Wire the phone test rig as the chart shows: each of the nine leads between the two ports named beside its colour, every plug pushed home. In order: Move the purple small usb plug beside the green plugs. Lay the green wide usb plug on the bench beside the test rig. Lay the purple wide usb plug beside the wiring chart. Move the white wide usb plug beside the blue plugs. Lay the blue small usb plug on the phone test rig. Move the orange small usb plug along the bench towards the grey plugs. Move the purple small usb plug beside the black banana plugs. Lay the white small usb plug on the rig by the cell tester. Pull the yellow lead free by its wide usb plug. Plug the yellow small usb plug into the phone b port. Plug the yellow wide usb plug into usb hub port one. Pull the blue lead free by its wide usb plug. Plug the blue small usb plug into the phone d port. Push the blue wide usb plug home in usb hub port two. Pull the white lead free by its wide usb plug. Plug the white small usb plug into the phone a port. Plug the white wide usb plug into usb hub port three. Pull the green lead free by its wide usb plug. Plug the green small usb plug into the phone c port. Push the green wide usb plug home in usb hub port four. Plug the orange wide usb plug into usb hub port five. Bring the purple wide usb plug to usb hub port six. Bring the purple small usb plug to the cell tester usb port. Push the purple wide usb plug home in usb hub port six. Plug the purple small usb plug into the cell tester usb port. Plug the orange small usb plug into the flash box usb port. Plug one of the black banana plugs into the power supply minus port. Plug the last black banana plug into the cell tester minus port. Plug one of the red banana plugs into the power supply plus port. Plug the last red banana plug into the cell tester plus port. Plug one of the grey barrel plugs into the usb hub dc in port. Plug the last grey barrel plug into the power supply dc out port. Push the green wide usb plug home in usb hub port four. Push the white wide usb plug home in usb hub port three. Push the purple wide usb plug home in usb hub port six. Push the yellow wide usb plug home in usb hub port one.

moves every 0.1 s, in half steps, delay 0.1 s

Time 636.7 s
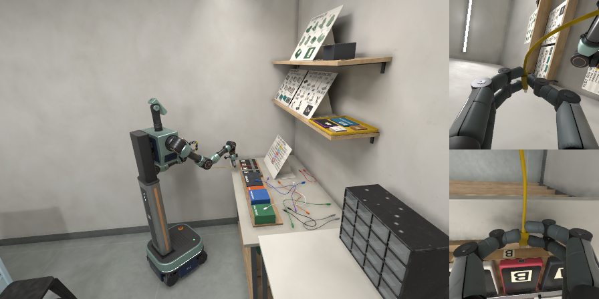C521 R505736751508599510488491599005t500487629i512508630m488511631e443695692 L418676767568432474567573484003t500512645i512492646m488492646e319717729

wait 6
R512496498
R524496498
R531496497
R527496498
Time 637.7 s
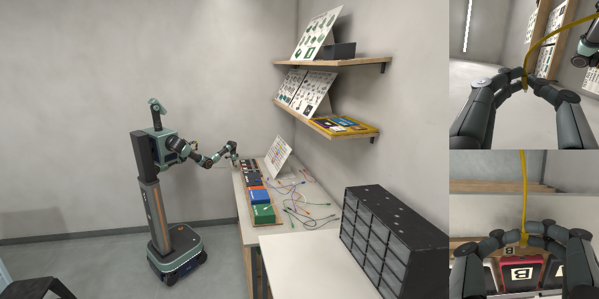C521 R508736751508599510488491599005t500487629i512508630m488511631e445693692 L418676767568432474567573484003t500512645i512492646m488492646e319717729

R516496497
hold
hold
hold
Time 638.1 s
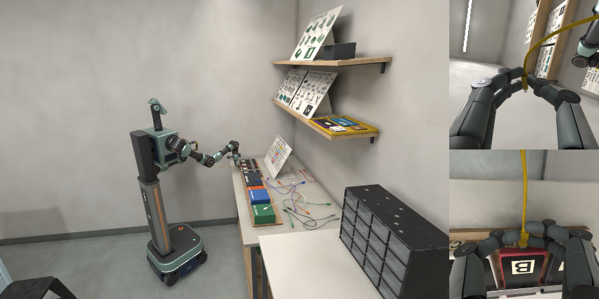C521 R512736750508599510488491599005t500487629i512509630m488511631e448691692 L418676767568432474567573484003t500512645i512492646m488492646e319717729

hold
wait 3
R500498500498502501500
R503500500498502504500
R504498499500502503500
